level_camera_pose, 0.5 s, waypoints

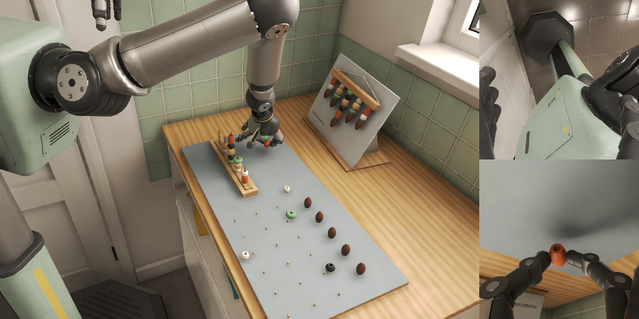R 92 676 935, 15 90 40, -91 -3 40, 14, tips 0 -17 145, 23 91 138, 0 14 146, -23 90 139. L -282 247 783, -10 98 -19, 23 -16 -96, 126, tips 0 76 145, 23 -74 147, 0 -74 147, -23 -74 147. Camera 728, 1 63 78, 100 -1 0
R523669484515590540409497540014t500500500i500500500m500500500r500500500 L430562446490598481523484404126t500500500i500500500m500500500r500500500

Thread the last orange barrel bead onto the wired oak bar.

R523668484516596522427497568000t500503499i500499500m500495498r500497502
